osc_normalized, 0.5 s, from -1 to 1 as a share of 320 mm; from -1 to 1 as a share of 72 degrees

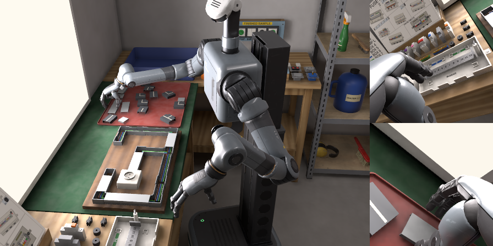R 563 -488 848, 1 0 -100, 95 -30 1, 49, tips 17 14 124, 27 79 125, 6 80 124, -13 40 67. L 298 504 1024, 0 0 -100, -100 0 0, 96, tips 17 13 122, 29 -106 123, 6 -107 125, -18 -107 121. Base. Camera 438 1307 1839, -13 -83 -54, -98 17 -4

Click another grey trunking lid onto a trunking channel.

[0.002, 0.004, -0.092, 0.000, 0.000, 0.000, -0.02, 0.000, 0.000, 0.000, 0.000, 0.000, 0.000, 0.000, 0.000, 0.000, 0.000, 0.000, 0.000, 0.000, 0.000, 0.000, 0.000, 0.000, 0.000, -1.00, 0.000, 0.000, 0.000, 0.000, 0.000, 0.000, 0.000, 0.000, 0.000, 0.000, 0.000, 0.000, 0.000, 0.000, 0.000]
